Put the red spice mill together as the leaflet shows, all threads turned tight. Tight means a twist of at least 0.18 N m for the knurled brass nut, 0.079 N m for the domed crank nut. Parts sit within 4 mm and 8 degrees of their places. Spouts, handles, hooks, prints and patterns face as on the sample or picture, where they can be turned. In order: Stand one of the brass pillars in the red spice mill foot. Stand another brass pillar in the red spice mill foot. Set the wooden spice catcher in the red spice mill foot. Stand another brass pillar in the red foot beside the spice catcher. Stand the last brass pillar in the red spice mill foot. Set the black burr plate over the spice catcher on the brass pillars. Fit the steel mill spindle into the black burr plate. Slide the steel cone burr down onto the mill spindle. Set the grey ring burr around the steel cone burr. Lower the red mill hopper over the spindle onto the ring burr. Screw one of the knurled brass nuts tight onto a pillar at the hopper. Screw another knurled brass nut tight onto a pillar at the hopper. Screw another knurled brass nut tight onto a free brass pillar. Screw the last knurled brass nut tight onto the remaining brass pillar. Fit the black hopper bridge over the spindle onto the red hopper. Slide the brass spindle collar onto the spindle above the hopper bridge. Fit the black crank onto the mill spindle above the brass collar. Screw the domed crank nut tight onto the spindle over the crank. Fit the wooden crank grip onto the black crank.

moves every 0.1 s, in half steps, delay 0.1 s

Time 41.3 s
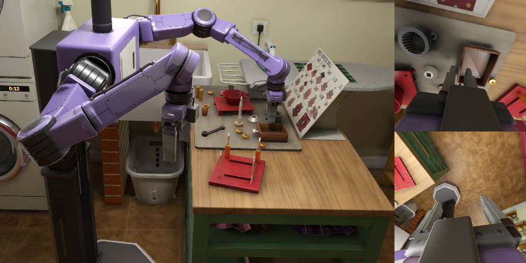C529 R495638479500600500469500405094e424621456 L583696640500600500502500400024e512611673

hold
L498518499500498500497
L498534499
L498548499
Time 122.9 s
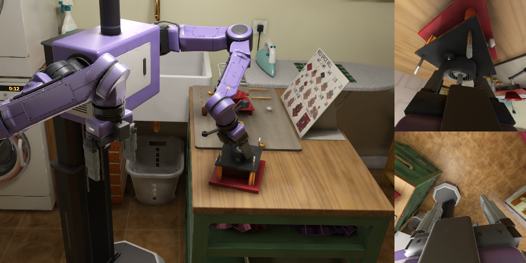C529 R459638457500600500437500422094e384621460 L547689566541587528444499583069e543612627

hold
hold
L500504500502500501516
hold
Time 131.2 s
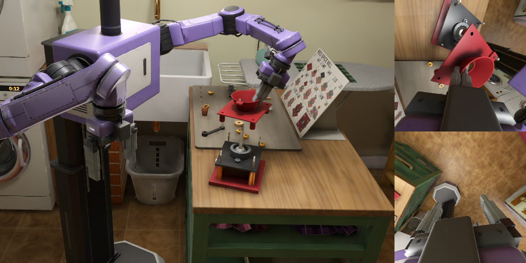C529 R460638457500600500437500422094e384621460 L556652582460591497409459493006e539603658

L463484422499474502500
L474494449498482503500
L485506476
L494510494
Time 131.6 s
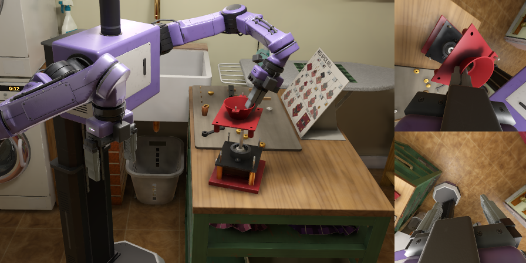C529 R459639457500600500437500422094e384621460 L549651567461591490412459477006e540600651

L497508501
hold
L497498501
hold
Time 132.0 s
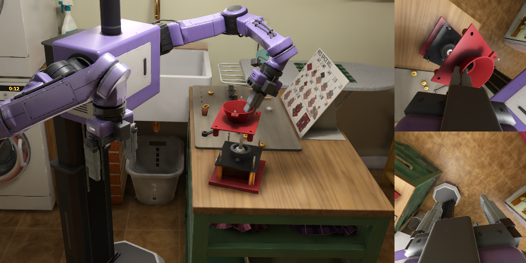C529 R460638457500600500437500422094e384621460 L548653566460591489412459476006e540601651

L497494501499500504500
hold
hold
L500494500
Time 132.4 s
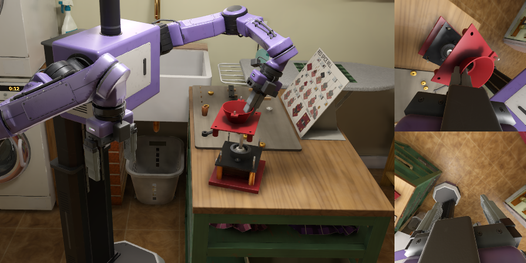C529 R459638457500600500437500422094e384621460 L548653566460591489412458476006e540601650

hold
hold
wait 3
L496492502
L494492501
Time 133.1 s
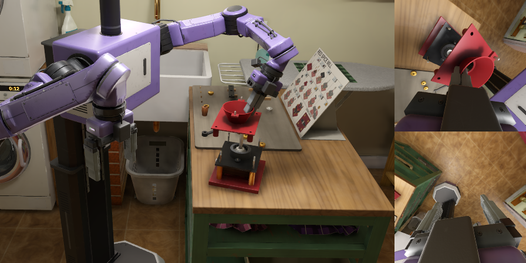C529 R460638457500600500437500422094e384621460 L548654566460591489412458476006e540601650

hold
hold
hold
L513496506498500503500
L528498509497500505500e503514499
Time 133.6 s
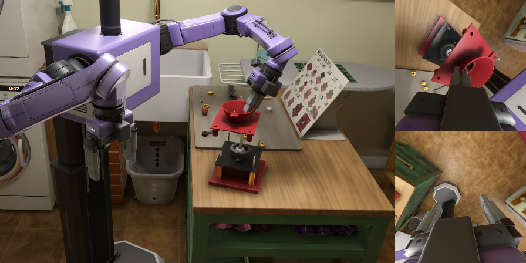C529 R459638457500600500437500422094e384621460 L548653566460591489412458476006e540601650

L531506511
L524518507
L514538504
L503552502
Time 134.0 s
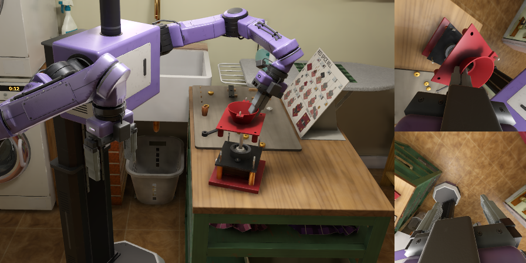C529 R460638457500600500437500422094e384621460 L553655567459590488413457477006e541603650

L499554502
L496546502
L497530501
L496518502e503516499
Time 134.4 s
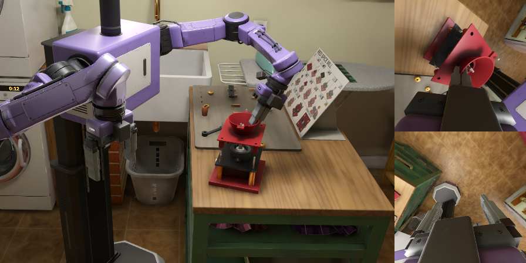C529 R460638457500600500437500422094e384621460 L554666568459590488413457477006e541607650

L497510501
L497508501
hold
L499498502499500504500
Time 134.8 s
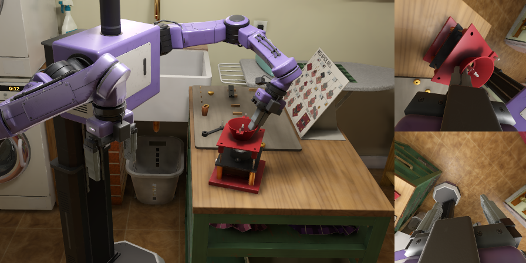C529 R460638457500600500437500422094e384621460 L554670568459590488413457477006e542610650

hold
hold
hold
L497506501
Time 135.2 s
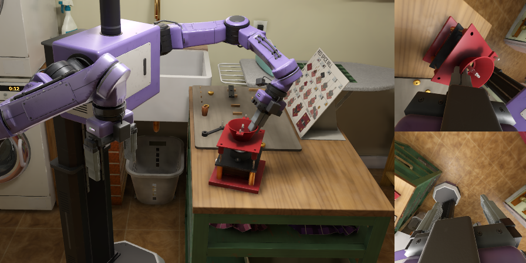C529 R460638457500600500437500422094e384621460 L554671568458590488413457476006e542610650

L497520501
L497534501
L497538501
L497532501
